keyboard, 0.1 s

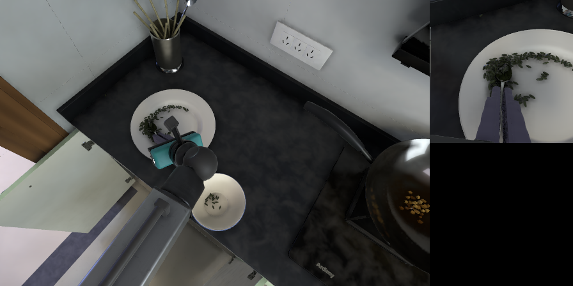R -130 641 293, -48 70 53, 84 20 50, 5. Camera 676, 6 91 40, 100 -7 0

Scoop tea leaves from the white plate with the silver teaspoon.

> r3 s1 i1 j3 x5
